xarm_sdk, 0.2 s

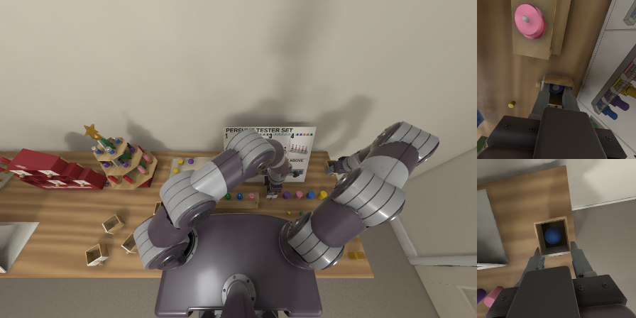R 404 -495 60, 26 0 -97, 1 -100 0, 52. L 313 -161 49, 0 0 -100, 100 0 0, 28. Base. Head 0 57. Camera 12 -3 787, 54 0 -84, 0 -100 0
right.set_servo_cartesian([404.1, -494.9, 59.5, 180.0, -14.8, 0.5])
right.set_gripper_position(467)
left.set_servo_cartesian([313.5, -161.1, 48.8, 179.9, -0.2, 89.8])
left.set_gripper_position(253)
base.move(0.0, 0.0, 0.0)
head.move(-0.1, 57.0)

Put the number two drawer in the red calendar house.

right.set_servo_cartesian([404.1, -495.1, 59.6, 180.0, -14.9, 0.5])
right.set_gripper_position(377)
left.set_servo_cartesian([313.4, -161.1, 69.9, 179.9, -0.3, 89.8])
base.move(0.0, -0.1, 0.0)
